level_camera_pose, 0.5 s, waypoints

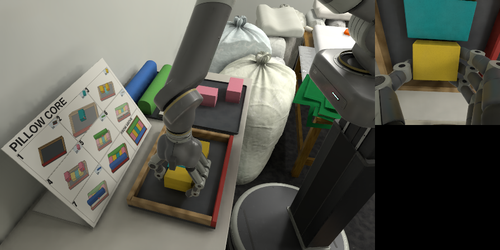R -12 605 447, 1 100 0, 97 -1 -25, 75, tips 0 -54 176, 30 45 178, 0 44 178, -30 35 177. Base. Camera 1572, 1 66 75, 100 -2 0
R497651362501600500597499475075t500500500i500500500m500500500r500500500 B500500500

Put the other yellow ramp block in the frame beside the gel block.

R497655363501600500597499475060t500507500i500494499m500493499r500501500
